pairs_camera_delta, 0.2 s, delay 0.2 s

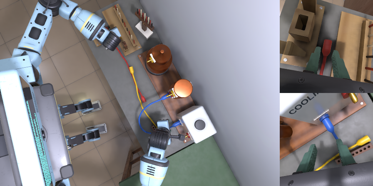R 145 171 1053, 31 -13 94, 15 98 8, 44. L -183 -345 1162, -24 -47 85, 88 -47 -1, 26. Camera 2004, 0 -6 -100

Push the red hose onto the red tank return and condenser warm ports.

R: position x=+0 y=+0 z=+0 | L: position x=-8 y=-15 z=+27 rotation rx=+0.1 ry=+0.2 rz=+0.5
